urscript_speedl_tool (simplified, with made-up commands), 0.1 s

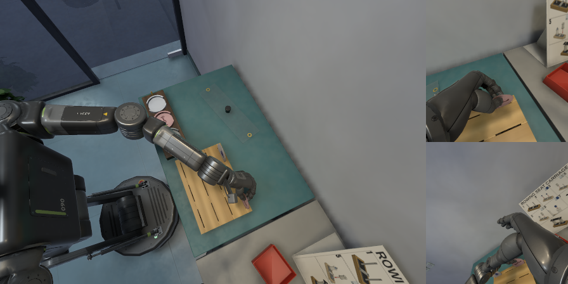R 36 414 -117, 4 14 99, 100 0 -4, 96, tips 15 -12 123, 21 106 124, 4 106 125, -13 107 122, -28 104 102. L 116 751 85, 12 89 -45, -92 -7 -38, 0, tips 15 -41 124, 24 -53 125, 6 -52 125, -10 -40 64, -21 -39 57. Base. Camera 840, -1 92 38, 100 1 0

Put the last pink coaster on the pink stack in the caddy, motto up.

right: speedl(in_tool([0.000, 0.000, 0.000, 0.00, 0.00, 0.00]), a=5)
right: rq_move(0)
right: set_thumb([0.000, 0.000, 0.000])
right: set_index([0.000, 0.000, 0.000])
right: set_middle([0.000, 0.000, 0.000])
right: set_ring([0.000, 0.000, 0.000])
right: set_little([0.000, 0.000, 0.000])
left: speedl(in_tool([-0.068, 0.044, -0.154, -0.26, -0.11, -0.14]), a=5)
left: rq_move(255)
left: set_thumb([0.000, 0.000, 0.000])
left: set_index([0.000, 0.000, 0.000])
left: set_middle([0.000, 0.000, 0.000])
left: set_ring([0.000, 0.001, -0.010])
left: set_little([0.000, 0.000, 0.000])
set_base([0.000, 0.000, 0.00])
